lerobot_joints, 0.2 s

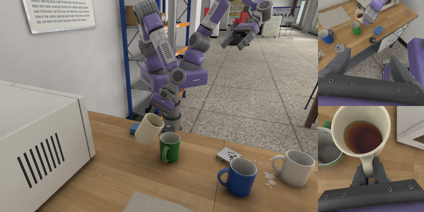R joints 8 46 0 106 86 -54 91, 502 -353 114, 21 -62 -75, -44 -75 49, 18. L joints 0 11 -4 107 36 64 68, 421 86 385, 7 -77 -63, -100 -2 -8, 94. Torso joints 327. Camera 1128 -570 522, -83 34 -44, 38 92 0
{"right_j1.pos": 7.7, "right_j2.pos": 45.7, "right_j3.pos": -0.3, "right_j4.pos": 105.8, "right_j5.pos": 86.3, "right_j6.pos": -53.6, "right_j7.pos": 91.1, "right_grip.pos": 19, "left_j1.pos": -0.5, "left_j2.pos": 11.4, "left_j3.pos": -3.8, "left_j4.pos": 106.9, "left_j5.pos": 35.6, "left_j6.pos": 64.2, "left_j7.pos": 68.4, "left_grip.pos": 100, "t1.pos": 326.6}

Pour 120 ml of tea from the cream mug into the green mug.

{"right_j1.pos": 3.4, "right_j2.pos": 49.3, "right_j3.pos": -1.4, "right_j4.pos": 102.3, "right_j5.pos": 89.2, "right_j6.pos": -62.2, "right_j7.pos": 87.3, "right_grip.pos": 0, "left_j1.pos": -0.5, "left_j2.pos": 11.3, "left_j3.pos": -3.8, "left_j4.pos": 107.0, "left_j5.pos": 35.6, "left_j6.pos": 64.2, "left_j7.pos": 68.3, "left_grip.pos": 100, "t1.pos": 326.6}
